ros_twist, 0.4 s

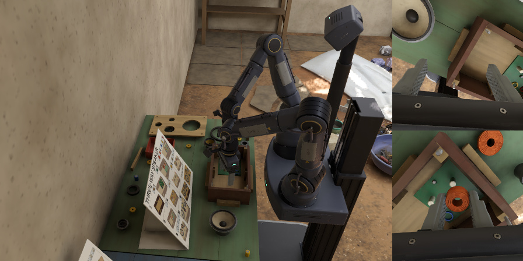R 355 -109 112, -1 -1 -100, -63 -77 1, 31. L 358 171 198, 0 -1 -100, 38 -93 1, 82. Base. Camera 385 1191 1209, 7 -79 -61, -100 -10 1

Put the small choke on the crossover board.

right_twist: {linear: {x: 0.004, y: 0.019, z: -0.087}, angular: {x: 0.01, y: -0.01, z: -0.06}}
right_gripper: {position: 0.000}
left_twist: {linear: {x: 0.000, y: 0.000, z: 0.000}, angular: {x: 0.00, y: 0.00, z: 0.00}}
left_gripper: {position: 0.082}
cmd_vel: {linear: {x: 0.000, y: 0.000}, angular: {z: 0.000}}
